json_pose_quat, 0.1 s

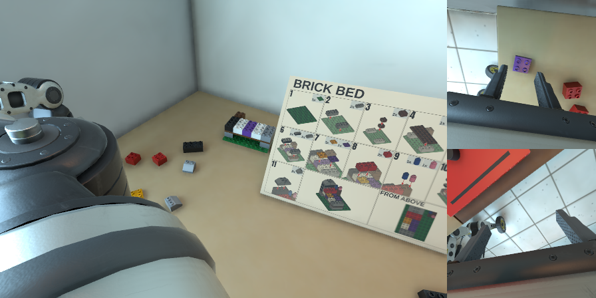R 378 -530 184, 0 0 -100, 0 -100 0, 110. L 24 632 51, 0 0 -100, 97 23 0, 46. Base. Head 54 40. Camera 90 69 467, 44 62 -65, 81 -58 0
{"right": {"position": [0.378, -0.530, 0.184], "rotation": [0.000, -1.000, -0.001, 0.000], "gripper": 0.110}, "left": {"position": [0.024, 0.632, 0.051], "rotation": [0.001, -0.620, -0.785, 0.002], "gripper": 0.046}, "base": [0.000, 0.000, 0.000], "head": [0.951, 0.705]}

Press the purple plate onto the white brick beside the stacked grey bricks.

{"left": {"rotation": [0.002, -0.619, -0.785, 0.002]}}
